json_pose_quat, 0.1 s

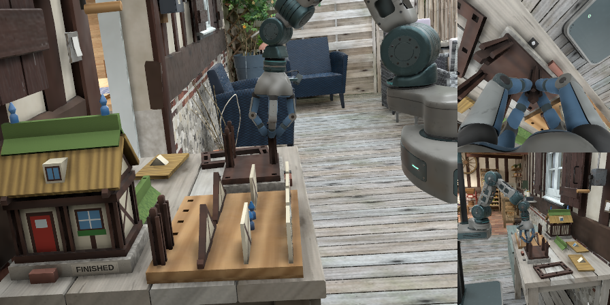R 443 -309 138, 12 4 -99, 1 100 4, 14, tips 0 -17 156, 17 0 157, 0 17 157, -17 0 157. Base. Camera 459 1105 460, 7 -96 -25, -99 -5 -10
{"arm": {"position": [0.443, -0.309, 0.138], "rotation": [0.061, 0.008, 0.998, 0.018], "gripper": 0.014, "thumb": [0.000, -0.017, 0.156], "index": [0.017, 0.000, 0.157], "middle": [0.000, 0.017, 0.157], "ring": [-0.017, 0.000, 0.157]}, "base": [0.000, 0.000, 0.000]}

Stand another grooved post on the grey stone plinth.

{"arm": {"position": [0.443, -0.309, 0.134], "rotation": [0.062, 0.007, 0.998, 0.018], "gripper": 0.000, "thumb": [0.000, -0.014, 0.155], "index": [0.012, 0.000, 0.155], "middle": [0.000, 0.011, 0.155], "ring": [-0.011, 0.000, 0.155]}}
